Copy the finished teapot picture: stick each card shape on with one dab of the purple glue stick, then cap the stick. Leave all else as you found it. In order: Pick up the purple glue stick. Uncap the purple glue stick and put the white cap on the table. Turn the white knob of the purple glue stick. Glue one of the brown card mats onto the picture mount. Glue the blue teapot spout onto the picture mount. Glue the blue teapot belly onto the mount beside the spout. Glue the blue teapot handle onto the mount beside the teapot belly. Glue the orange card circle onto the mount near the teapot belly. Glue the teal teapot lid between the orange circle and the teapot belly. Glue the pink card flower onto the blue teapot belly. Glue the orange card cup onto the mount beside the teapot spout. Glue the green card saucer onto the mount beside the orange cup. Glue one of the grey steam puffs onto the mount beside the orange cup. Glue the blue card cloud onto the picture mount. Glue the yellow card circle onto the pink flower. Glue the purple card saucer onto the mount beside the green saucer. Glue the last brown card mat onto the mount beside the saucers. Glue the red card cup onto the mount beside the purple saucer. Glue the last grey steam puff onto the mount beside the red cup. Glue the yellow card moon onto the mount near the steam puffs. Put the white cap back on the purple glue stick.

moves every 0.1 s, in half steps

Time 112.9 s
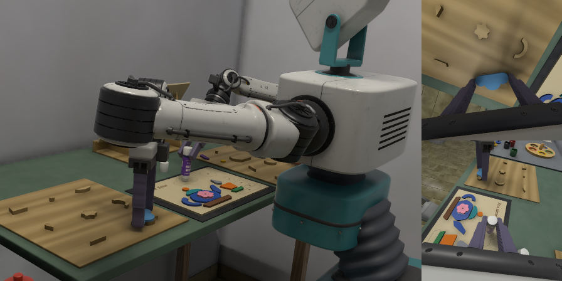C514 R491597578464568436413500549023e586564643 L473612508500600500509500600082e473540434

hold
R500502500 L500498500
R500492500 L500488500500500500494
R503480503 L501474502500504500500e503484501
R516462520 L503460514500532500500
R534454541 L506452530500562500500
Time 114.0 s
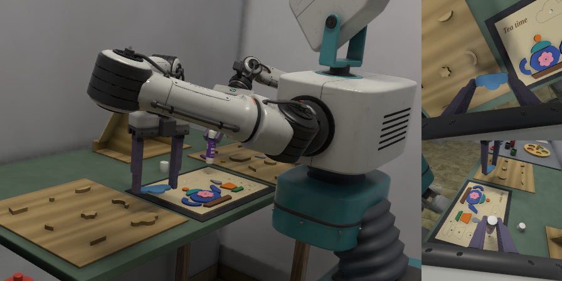C514 R509588598464568437413499549023e606561647 L477601526499600499587501549081e466530452

R526502531 L518502566502596499500
R511500513 L518504566502596499500
L518504568502596499500
R501500502 L518502568500596500500e494498570
L518502568500596500500e497498569
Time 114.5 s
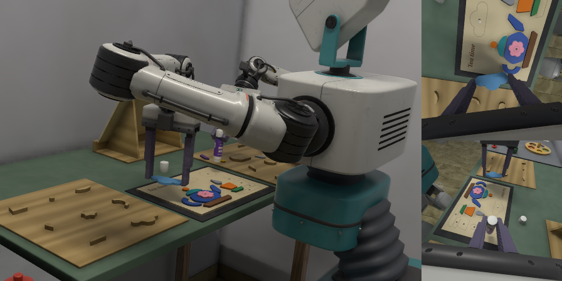C514 R513589602464569437413500549023e610561647 L483602544500600499591500459081e463529473

R500500500 L518502568502596499500e500508570
L516504567502596499500e503510567
L516504567502596499500e506508564
L518502568503596501500
L518506566503596501500
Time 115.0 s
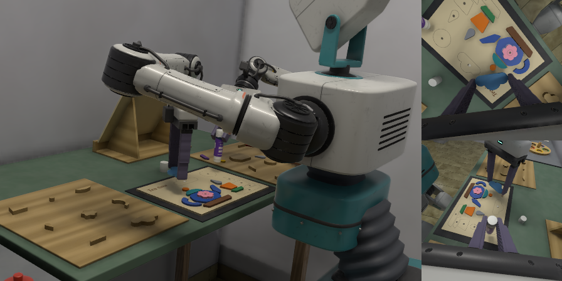C514 R513589602464569437413500549023e610561647 L488603563500600500522500402081e465532492

L518508566500596500500
L516516562500594500500
L513522555503586501500
L509520537503564501500
L506516521502540499500
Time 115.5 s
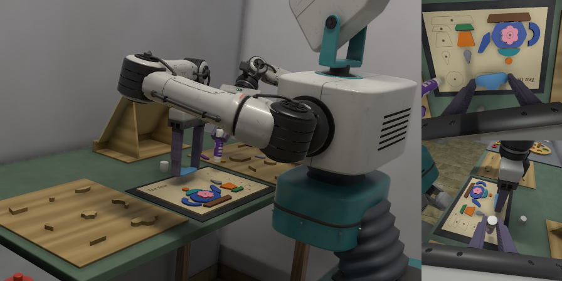C514 R513589602464569437413500549023e610561647 L492607578500600500445500417081e469537507

L501508508500518500500
L501502502
L500500500
hold
L500502500
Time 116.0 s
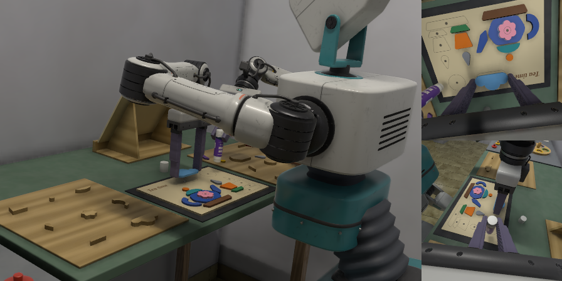C514 R513589602464568437413500549023e610561647 L492609580500600500438500421081e469538508

L500516500
L500528500
L500526500
L500518500
L500510500502500499500
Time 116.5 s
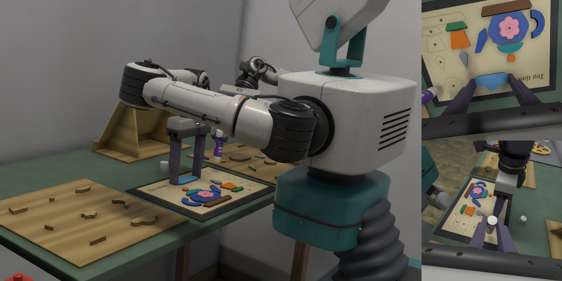C514 R513589602464568437413500549023e610561647 L492614580500600500438500421082e469541509

hold
hold
L500502500500500500510
L500500500500500500507
hold
hold
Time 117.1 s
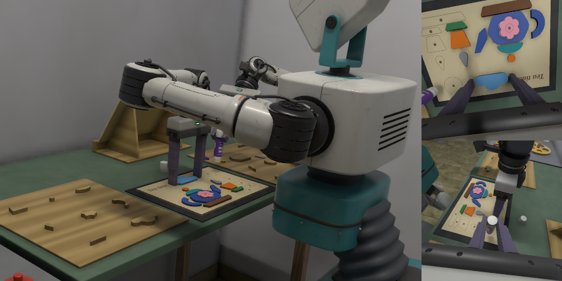C514 R513589602464568437413500549023e610561647 L492614580500600500438500421091e469541508

L500496500
L500490500e502486499
L500474500
L502462499
L500472500
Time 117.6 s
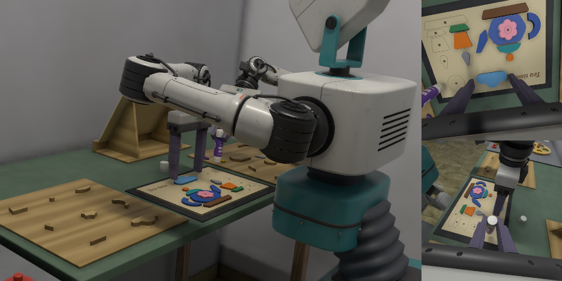C514 R513589602464568437413500549023e610561647 L492609580500600500438500421088e469537508

hold
hold
hold
L504494499505486496460
R499500498 L506484498511468490460
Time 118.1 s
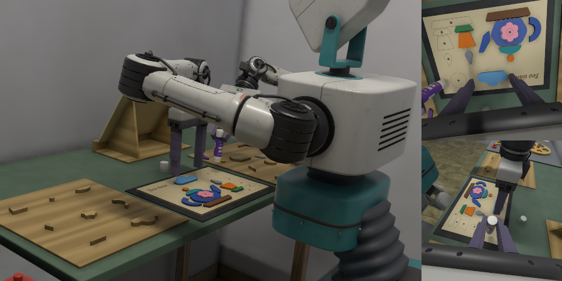C514 R513589602464568437413500549023e610561647 L493606580502600503445504417088e469537507

R496498489500502500500 L509472495518446479460
R493496475500506500500 L512462493523428468500
R486492456500508500500e492488501 L516456492522418460500
R481488441500512500500 L518452491519414453478
R480488433500514500500 L519450493514416446500
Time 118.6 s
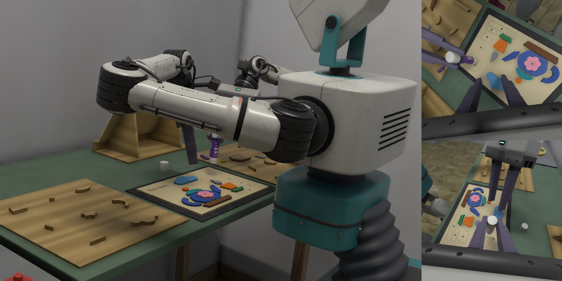C514 R509587591459569440417500556023e608559647 L497595578524592532520527406048e462539486

R481488435498512501500 L519452495510420441500
R486490454498508501500 L527460505506424434500e496520431
R492494471500506500500 L535474515503430433500
R497498486 L537504527501452451500
L534532536501476472500
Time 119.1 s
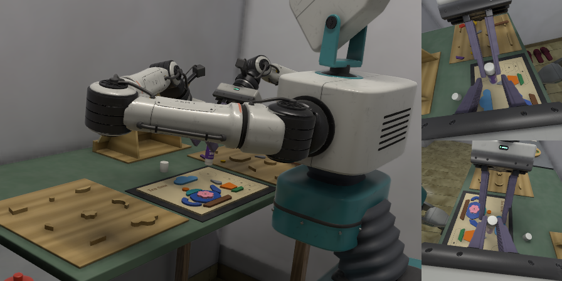C514 R506585582456569442421500561023e604558647 L505590581542572555578503437046e460545470

L527536533500490487500
L516524520
L507512508
hold
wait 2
L498500501500500500460
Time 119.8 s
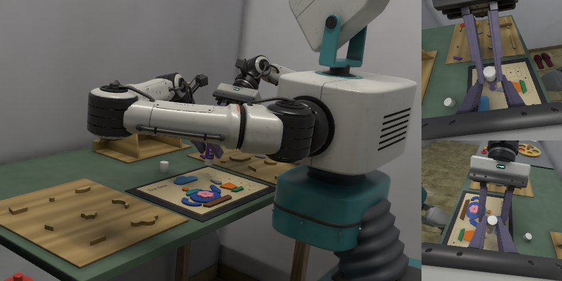C514 R506585582456568442421500561023e604558647 L509594585543571556579500439045e460549475

L498500501500500500460
L500500500500500500460
hold
L500500500500500500473
hold
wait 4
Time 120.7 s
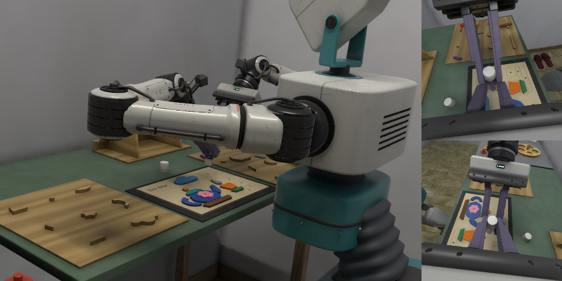C514 R506585582455569442421500561023e604558647 L509594585543571556579500439023e460549475

hold
R500500500498500501510
R500500500498500501509
hold
hold
R504494505
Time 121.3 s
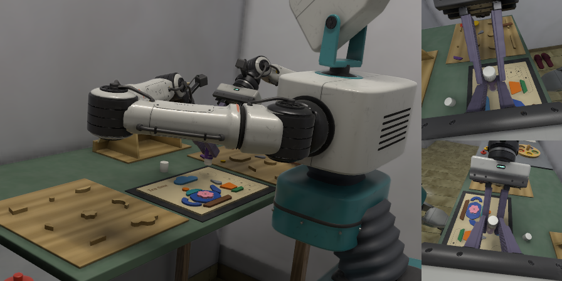C514 R506585582455568442421500561032e604558647 L508594585543571556580500439023e460549475

R509486512
R518478532505500496500
R530470559511502490500
R534492583520504480500 L500500494
R529536604533508467500 L500502481500502500500
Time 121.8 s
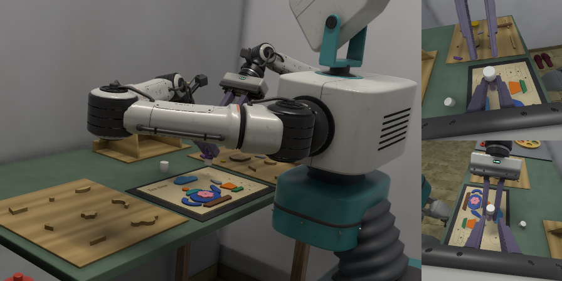C514 R512580595460576449422501562032e608553648 L508594585543571556580500439023e460549474

R520570614541510460500 L499506462500506500500
R516584613544510458500 L500508441502508499500
R514586610545512460500 L501510425502510499500
R515582605547512464500e452484492 L499510420501510497500
R515568588538510471500 L499510422501510497500
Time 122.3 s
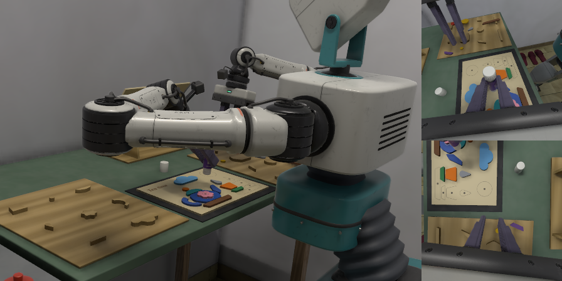C514 R518602625490599486430503571032e597549647 L508597568547569554575501434023e462552458

R511546560527506480500 L500510423501510497500
R507528531517502489500 L500510436499510498500
R502512512 L500506458
R499502503502500499500 L501502478500504500500
hold
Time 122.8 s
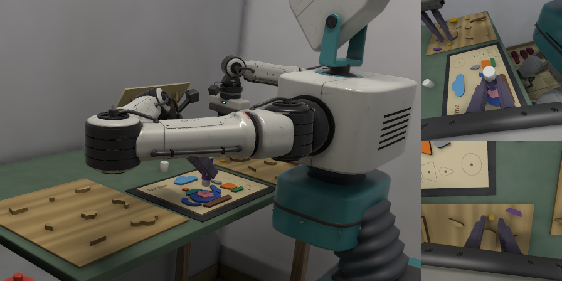C514 R519608633500600500432500573032e593548646 L508598554551568552570501429023e467554444

R499500498
L500500500
hold
R500510500 L500508500
R499524498 L500522500
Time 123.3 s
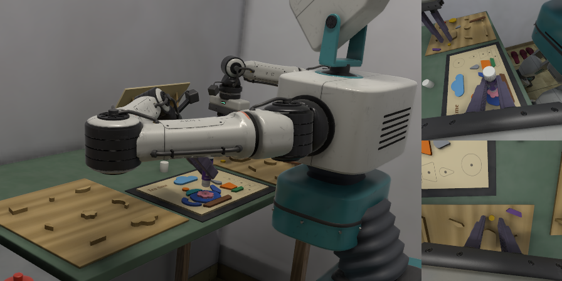C514 R519609633500600500432500573032e593549646 L508599553552568551570501429023e467554444

R499530498 L500528500
R501524497 L500520500
R500514500 L500510500
R501506502 L500504500
R500502500
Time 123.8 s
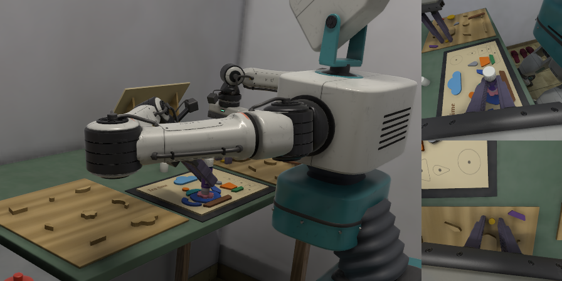C514 R519614633500600500432500573032e593551646 L508603553552568551570500429023e467555444

hold
hold
L500502500
L500504500
hold
hold
hold
R500500500500500500479
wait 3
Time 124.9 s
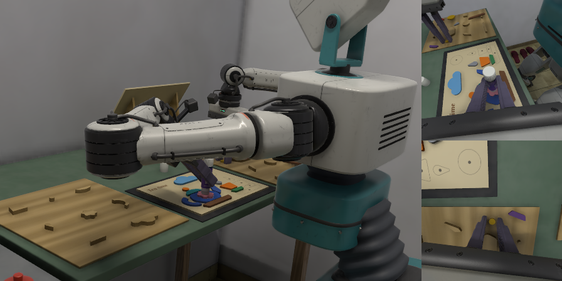C514 R519614633500600500432500573016e593551646 L508603553552568552570501429023e467556444

hold
hold
R500494500 L500498500
R500480500500502500495 L500488500
R496462484 L491476486
R493446451 L471468462
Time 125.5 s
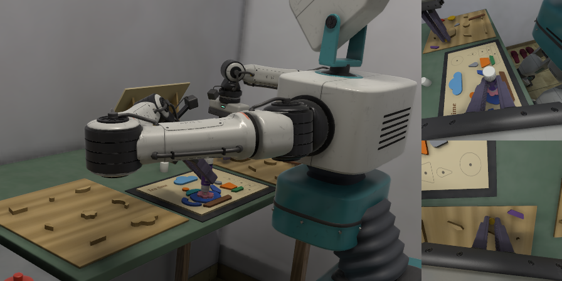C514 R519611633500600500433500574015e593549646 L508602553552568551570500429023e467555442

R486450416 L455476442
R483474389 L447490430
R481496377 L454500438
R480500375 L467502457
R482500375e427490463 L483502476
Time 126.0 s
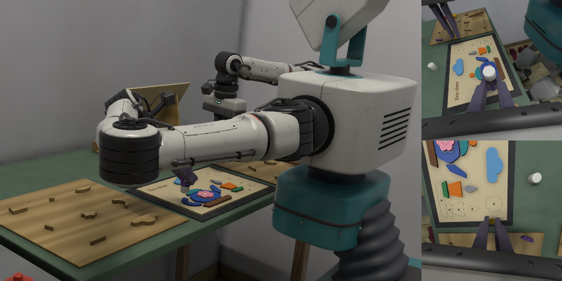C514 R514603602500600501433500574015e578546640 L495598537552568552570501429023e476553428

R482502373e424488455
R480502373
R480500375
R481504377
R482510381
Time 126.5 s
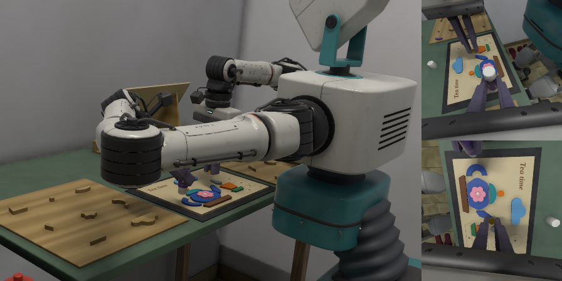C514 R509604567500600500433500574015e556544625 L494598536552569551570500429023e476553428

R485516405
R491522439
R496518472 L500500500
R498508490
hold
